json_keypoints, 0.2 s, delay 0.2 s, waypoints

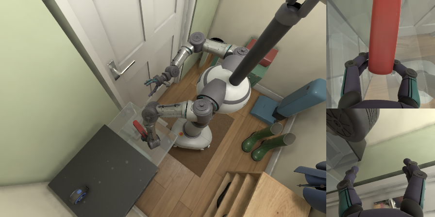R 301 216 1035, 17 98 5, 21 -9 97, 76, tips 0 -44 96, 8 43 97, -8 43 97. L 239 371 688, 57 -11 -81, -21 -98 -1, 22, tips 0 17 95, 8 -16 96, -8 -16 96. Camera 19 481 1708, 22 -31 -92, -80 -60 1
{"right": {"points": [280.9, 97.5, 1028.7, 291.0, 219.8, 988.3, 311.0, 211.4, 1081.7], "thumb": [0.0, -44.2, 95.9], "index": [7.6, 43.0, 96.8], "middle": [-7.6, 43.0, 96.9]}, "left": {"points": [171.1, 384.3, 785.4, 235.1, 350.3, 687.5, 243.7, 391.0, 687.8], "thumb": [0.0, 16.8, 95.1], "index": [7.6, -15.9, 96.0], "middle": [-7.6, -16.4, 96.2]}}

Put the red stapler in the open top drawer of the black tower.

{"right": {"points": [280.1, 98.1, 1028.2, 291.8, 220.2, 987.0, 310.8, 211.9, 1081.5], "thumb": [0.0, -43.9, 95.4], "index": [7.6, 43.5, 96.8], "middle": [-7.6, 43.7, 96.5]}, "left": {"points": [172.0, 385.2, 783.2, 235.2, 349.7, 685.2, 244.1, 392.2, 685.1], "thumb": [0.0, 18.3, 95.4], "index": [7.6, -16.7, 95.7], "middle": [-7.6, -17.1, 96.0]}}
